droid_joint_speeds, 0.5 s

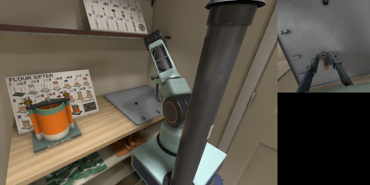R joints 18 52 -39 81 35 60 27, 465 -387 44, 0 0 -100, 100 -2 0, 41. Torso joints 346. Base. Camera -167 374 499, 70 -59 -40, -63 -78 6

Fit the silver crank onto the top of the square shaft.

[0.01, 0.03, 0.02, 0.01, 0.02, -0.04, -0.01, 0.99, 0.000, 0.000, 0.000, 0.000]
